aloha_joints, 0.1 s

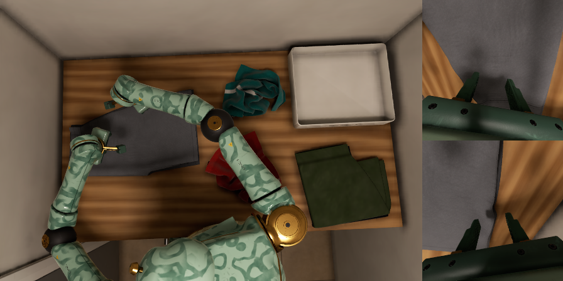R joints 99 0 -99 45 -124 97 -81, 670 -54 870, 11 -9 -99, 99 14 10, 50. L joints 68 25 -54 95 93 -123 138, 593 133 868, 22 -6 -97, -67 71 -20, 53. Torso joints 261. Base. Camera 283 -121 2025, 12 -6 -99, -47 -88 0
[1.181, 0.438, -0.934, 1.650, 1.626, -2.146, 2.416, 0.48, 1.729, 0.007, -1.728, 0.791, -2.157, 1.690, -1.418, 0.46, 0.261, 0.000, 0.000, 0.000]

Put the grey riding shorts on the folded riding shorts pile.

[1.159, 0.463, -0.957, 1.765, 1.665, -2.192, 2.370, 0.48, 1.733, -0.053, -1.758, 0.731, -2.163, 1.684, -1.534, 0.46, 0.261, 0.000, 0.000, 0.000]
